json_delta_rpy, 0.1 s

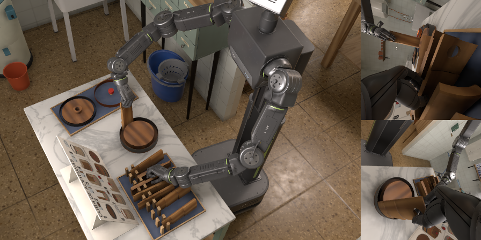R 587 -169 199, 34 7 -94, -51 85 -12, 0, tips 11 24 106, 18 35 103, 4 36 100, -8 35 49, -18 33 46. L 579 165 67, 58 -4 -81, -16 97 -17, 18, tips 13 -24 104, 20 -54 105, 5 -54 105, -9 -34 55, -18 -33 50. Base. Camera 836 906 1637, -26 -52 -82, -92 38 6

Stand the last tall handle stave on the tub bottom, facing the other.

{"right": {"thumb": {"thumb_x": -1.0, "thumb_y": -12.0, "thumb_z": 3.0}, "index": {"index_x": 2.0, "index_y": 7.0, "index_z": 4.0}, "middle": {"middle_x": 0.0, "middle_y": 5.0, "middle_z": 4.0}}, "left": {"grip": 0.10}}
